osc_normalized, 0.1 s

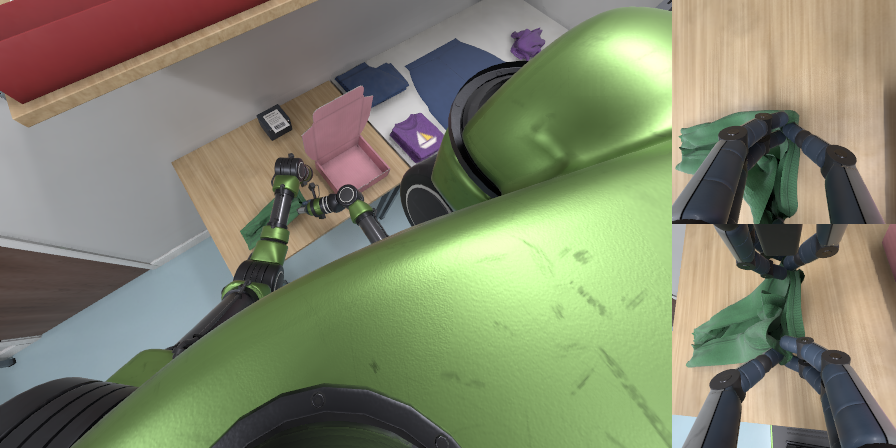R 428 -122 886, 56 24 -79, 0 -96 -29, 0, tips 0 -8 145, 12 4 147, -12 5 147. L 544 -131 885, 38 27 -89, -8 -94 -32, 0, tips 0 7 146, 12 -4 147, -12 -4 146. Base. Camera 75 -31 1709, 26 -18 -95, -56 -83 0

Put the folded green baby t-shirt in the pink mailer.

[-0.003, -0.005, 0.005, 0.000, -0.011, 0.004, 1.00, 0.000, 0.000, 0.000, 0.000, 0.000, 0.000, 0.000, 0.000, 0.000, -0.003, -0.005, 0.007, 0.005, -0.006, 0.002, 1.00, 0.000, 0.000, 0.000, 0.000, 0.000, 0.000, 0.000, 0.000, 0.000, 0.000, 0.000, 0.000]
